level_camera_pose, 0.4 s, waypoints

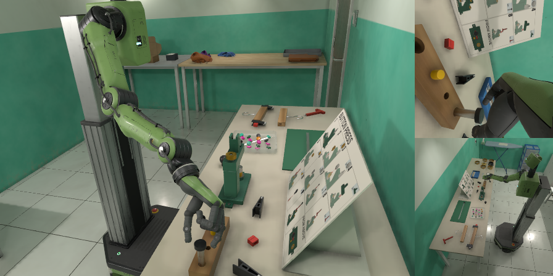R -42 473 505, -22 71 -67, 95 0 -31, 28, tips 15 17 124, 15 76 126, 7 44 75, -10 41 66. Base. Camera 574, -2 41 91, 100 6 0
R490618376478571433595500469028t500500500i500500500m500500500r500500500 B500500500

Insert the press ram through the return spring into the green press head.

R489619376478571433595500469028r500500499
